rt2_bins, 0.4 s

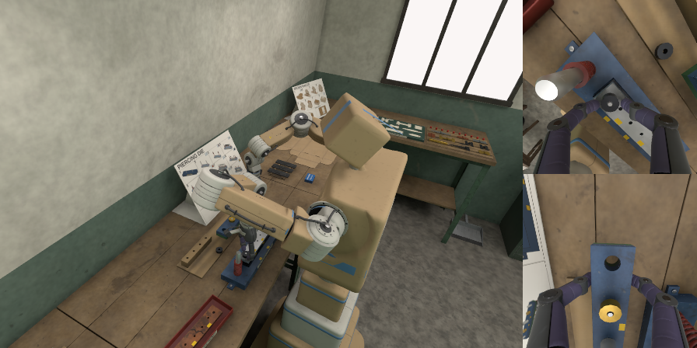R 450 -118 56, 0 -1 -100, -100 -6 0, 42, tips 0 -28 145, 0 31 146. L 291 177 77, 1 0 -100, 82 -57 0, 30, tips 0 24 145, 0 -23 146. Base. Camera -93 849 938, 39 -74 -55, -86 -50 7

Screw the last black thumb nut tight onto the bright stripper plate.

0 128 128 128 128 128 128 199 128 128 128 128 128 128 129 128 136 128 128 128 172 128 127 129 128 128 128 128 128 128
